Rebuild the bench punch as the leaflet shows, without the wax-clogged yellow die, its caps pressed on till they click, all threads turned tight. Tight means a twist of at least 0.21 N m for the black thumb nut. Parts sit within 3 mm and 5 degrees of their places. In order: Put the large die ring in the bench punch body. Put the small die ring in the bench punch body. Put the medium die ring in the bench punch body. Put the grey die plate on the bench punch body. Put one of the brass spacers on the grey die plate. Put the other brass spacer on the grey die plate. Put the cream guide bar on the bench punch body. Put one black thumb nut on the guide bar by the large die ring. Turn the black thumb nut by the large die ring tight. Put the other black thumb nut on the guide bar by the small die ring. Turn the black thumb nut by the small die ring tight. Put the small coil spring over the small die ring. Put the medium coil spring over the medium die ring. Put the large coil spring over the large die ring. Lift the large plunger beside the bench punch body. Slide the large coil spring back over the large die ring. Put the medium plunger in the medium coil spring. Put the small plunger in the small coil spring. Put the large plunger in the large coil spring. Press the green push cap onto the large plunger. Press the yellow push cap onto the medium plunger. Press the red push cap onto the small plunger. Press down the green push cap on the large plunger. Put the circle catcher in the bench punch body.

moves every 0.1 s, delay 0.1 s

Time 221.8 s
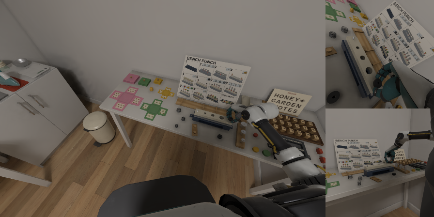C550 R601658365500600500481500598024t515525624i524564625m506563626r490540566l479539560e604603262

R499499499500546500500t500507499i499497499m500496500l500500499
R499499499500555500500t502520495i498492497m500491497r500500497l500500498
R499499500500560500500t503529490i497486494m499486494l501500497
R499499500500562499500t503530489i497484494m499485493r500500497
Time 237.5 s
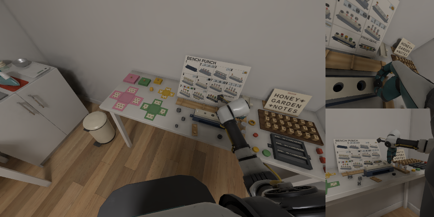C550 R601658365500600500579500561019t513528624i524561625m507563624r490543556l478542551e579621270

Rt510531487
R499498499500505499500
hold
hold
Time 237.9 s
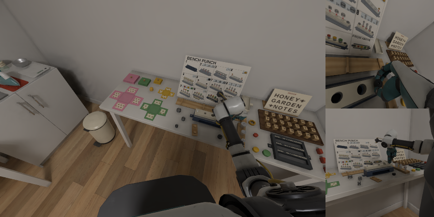C550 R601658365500600500588500548018t512529624i524561625m507564625r490543556l478542551e575622273

hold
Rt511531487m499485493
hold
R500498499
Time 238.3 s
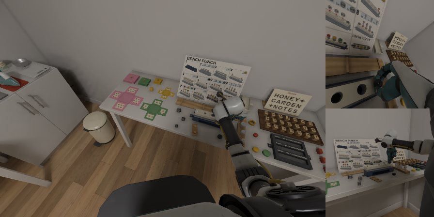C550 R601658365500600500588500548019t513529624i524561625m507564625r490543556l478542551e575622273

hold
R500498499
hold
hold
R499498499500508500500
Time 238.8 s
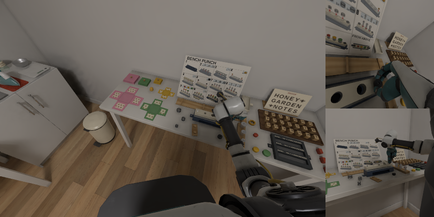C550 R601658365500600500588500548019t514529624i524561625m507563624r490543556l478542551e575622273

R499498499500515500500t511531487
R499498499499520500500
R499498499499521500500
R499498499500521500500
